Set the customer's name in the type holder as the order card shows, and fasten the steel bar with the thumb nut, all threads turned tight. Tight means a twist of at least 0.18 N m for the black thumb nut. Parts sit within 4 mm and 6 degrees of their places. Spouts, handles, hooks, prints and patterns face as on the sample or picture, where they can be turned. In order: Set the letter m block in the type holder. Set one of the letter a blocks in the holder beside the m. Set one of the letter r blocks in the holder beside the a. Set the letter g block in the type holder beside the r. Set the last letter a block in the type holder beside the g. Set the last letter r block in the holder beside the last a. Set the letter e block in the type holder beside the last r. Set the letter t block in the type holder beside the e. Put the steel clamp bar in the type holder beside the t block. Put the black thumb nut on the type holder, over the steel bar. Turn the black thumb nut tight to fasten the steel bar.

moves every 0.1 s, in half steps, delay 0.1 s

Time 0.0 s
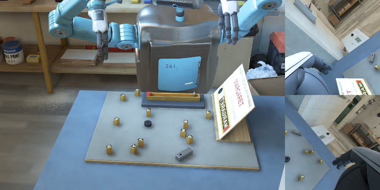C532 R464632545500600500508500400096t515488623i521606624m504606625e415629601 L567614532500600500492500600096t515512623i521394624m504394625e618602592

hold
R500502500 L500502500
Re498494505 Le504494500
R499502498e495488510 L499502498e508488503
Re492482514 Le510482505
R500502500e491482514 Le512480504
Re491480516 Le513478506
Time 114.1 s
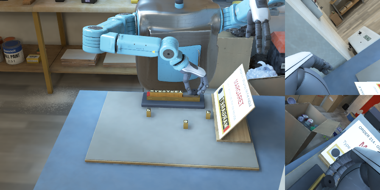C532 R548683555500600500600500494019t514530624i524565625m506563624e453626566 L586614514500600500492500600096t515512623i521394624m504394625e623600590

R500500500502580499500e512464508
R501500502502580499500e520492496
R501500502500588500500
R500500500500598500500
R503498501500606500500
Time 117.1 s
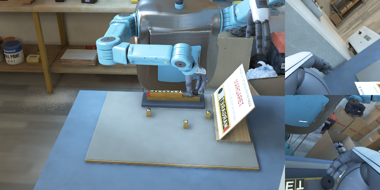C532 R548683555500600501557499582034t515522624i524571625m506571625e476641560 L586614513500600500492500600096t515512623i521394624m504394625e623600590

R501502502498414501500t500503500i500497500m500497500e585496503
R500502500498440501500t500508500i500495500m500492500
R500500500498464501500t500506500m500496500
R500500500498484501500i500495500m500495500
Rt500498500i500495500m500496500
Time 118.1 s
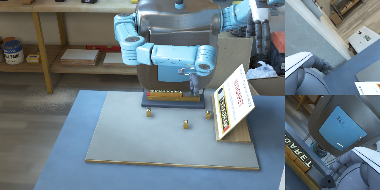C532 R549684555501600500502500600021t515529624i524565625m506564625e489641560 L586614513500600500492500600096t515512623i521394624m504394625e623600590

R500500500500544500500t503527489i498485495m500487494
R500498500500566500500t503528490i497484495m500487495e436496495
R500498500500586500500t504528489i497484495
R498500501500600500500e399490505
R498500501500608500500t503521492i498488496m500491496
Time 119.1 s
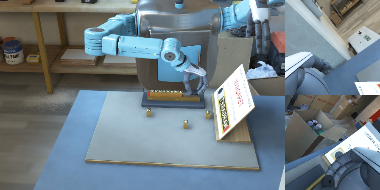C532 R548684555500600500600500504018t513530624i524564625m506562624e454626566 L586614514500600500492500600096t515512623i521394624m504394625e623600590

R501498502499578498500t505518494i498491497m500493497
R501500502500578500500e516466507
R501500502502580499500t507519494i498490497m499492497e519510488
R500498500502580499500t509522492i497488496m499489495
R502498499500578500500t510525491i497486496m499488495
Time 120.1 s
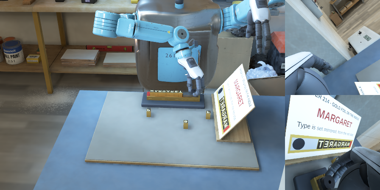C532 R548684556500600499543499410015t508532623i524563625m506562624e467616566 L586614513500600500492500600096t515512623i521394624m504394625e623600590

Rt516521492i498489496
Rt517520493m500491496
R503498501503504501500t517519494i497490497
R503498501502512499500
R503498503500526500500m499492497
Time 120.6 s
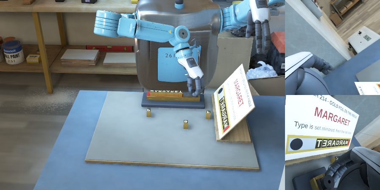C532 R547684555501600500537499407016t510531623i524563625m506562624e467616566 L586614513500600500492500600096t515512623i521394624m504394625e623600590

R505498502500542500500t516519494
R505498502502550499500t515518494
R505498502502542499500m500495498
R505498502501528502500t515517494
R505498502501516502500
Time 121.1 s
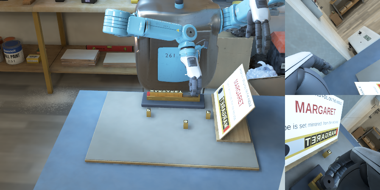C532 R547684556500600500508500400016t510531623i524564625m506561624e476615566 L586614513500600500492500600096t515512623i521394624m504394625e623600590

hold
hold
R504498500502496499500t511512497i498492498m500496499
R505498502502490499500t503503500i499498500m500499500
R505498502500486500500t500499500i500501500m500501500
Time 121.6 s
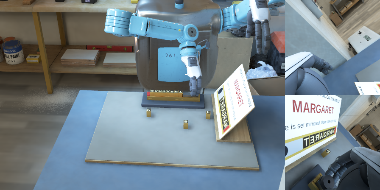C532 R547683556501600500510500400017t509531623i524564626m506561625e476615566 L586614514500600500492500600096t515512623i521394624m504394625e623600590

R504498500500484500500t500498500i500501500m500501500
R504490500503486501500t501498500i500502500m500502500
R505476502503488501500t501498500i500503500m500503500
R503458501502480499500t502493500i500507500m500507500e477482511
R500444500500468500500t504490501i500509500m501512500e461478515
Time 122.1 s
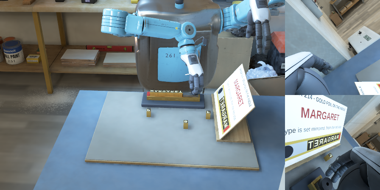C532 R548677556501600500528500404029t510525624i524570626m505568625e471613567 L586614514500600500492500600096t515512623i521394624m504394625e623600590

R498438501500454500500t504491501m501510501e446486515
R498440501500446500500t504495500m501505500e442498512
R499454498500454500500e458504508
R499472498500470500500t502500500i499500500e476504505
R500488500500486500500
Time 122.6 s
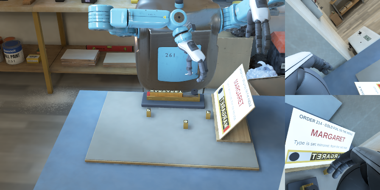C532 R548665556500600500559499420042t515518624i524575626m506575625e460612570 L586614514500600500492500600096t515512623i521394624m504394625e623600590

R500496500
hold
hold
hold
hold
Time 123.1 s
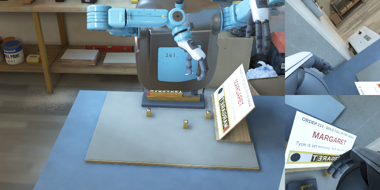C532 R548665556501600499561499421041t515519624i523575626m506575625e459612570 L586614514500600500492500600096t515512623i521394624m504394625e623600590

hold
hold
hold
hold
hold
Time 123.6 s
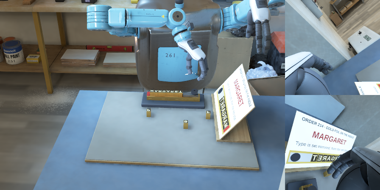C532 R548665556501600499561499421041t515519624i523575626m506575625e459612570 L586614514500600500492500600096t515512623i521394624m504394625e623600590

done
